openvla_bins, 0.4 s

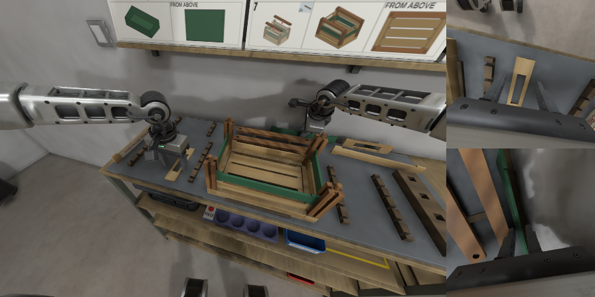R 327 -71 602, 11 38 92, 26 -90 34, 22. L -159 53 493, 0 71 70, -96 -21 21, 60. Base. Camera 425, 0 -71 -70

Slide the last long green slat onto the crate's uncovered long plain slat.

129 133 137 128 128 128 44 128 128 128 128 128 128 139 128 128 128
